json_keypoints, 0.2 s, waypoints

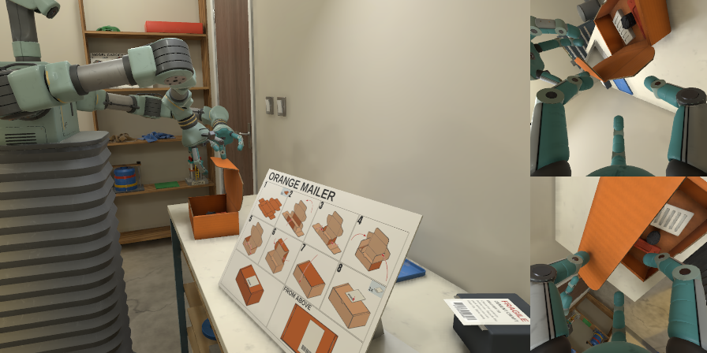R 511 46 209, 38 20 -90, -92 -1 -39, 83, tips 0 -54 145, 41 24 147, -41 24 147. L 598 172 219, 1 -85 -52, -5 52 -85, 82, tips 0 49 146, 42 -25 147, -43 -25 147. Base. Camera 374 -1215 451, 25 94 -23, 96 -26 -2
{"right": {"points": [465.8, 21.5, 317.8, 559.0, 46.3, 229.6, 463.8, 45.5, 189.4], "thumb": [0.0, -53.8, 145.3], "index": [41.0, 24.2, 146.8], "middle": [-40.9, 24.3, 146.9]}, "left": {"points": [596.5, 274.9, 281.7, 595.0, 198.7, 175.9, 600.1, 145.9, 263.0], "thumb": [0.0, 49.1, 146.4], "index": [41.9, -24.6, 146.7], "middle": [-42.6, -24.6, 146.7]}, "base": [0.0, 0.0, 0.000]}

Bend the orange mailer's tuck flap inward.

{"right": {"points": [475.7, 30.8, 355.0, 562.0, 45.9, 257.3, 460.3, 44.1, 225.3], "thumb": [0.0, -53.3, 146.3], "index": [43.0, 25.5, 146.4], "middle": [-42.7, 24.5, 147.0]}, "left": {"points": [597.9, 274.5, 283.3, 595.7, 199.2, 176.9, 598.9, 145.5, 263.9], "thumb": [0.0, 49.0, 146.4], "index": [41.9, -24.4, 146.8], "middle": [-42.8, -24.8, 146.8]}, "base": [0.0, -0.1, 0.000]}
